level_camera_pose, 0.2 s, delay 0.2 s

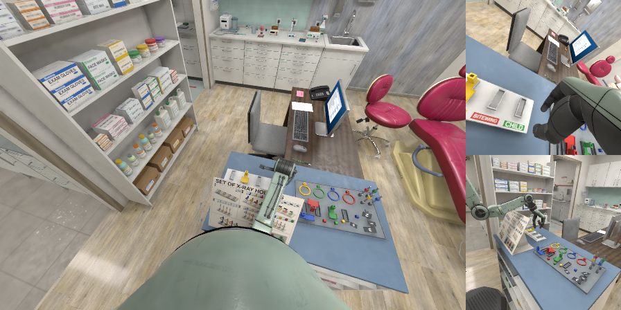R 256 797 471, -1 99 -14, 53 12 84, 18, tips 19 30 149, 20 82 150, 8 52 90, -13 48 80. Base. Camera 944, 0 77 64, 100 0 0
R564699368499599486553512584018t500500500i500500500m500500500r500500500 B500500500

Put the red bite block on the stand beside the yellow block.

R578700361503599484509516598018
